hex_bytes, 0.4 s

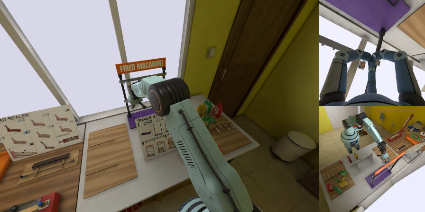R -193 572 684, -24 83 51, -92 -3 -39, 1, tips 0 -11 132, 8 4 132, -6 3 132. Base. Camera 1578, 0 66 75, 100 0 0

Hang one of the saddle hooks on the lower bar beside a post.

7D97FC8277EE7EC80BFFF8007F080E8288188257DB82581C800800800
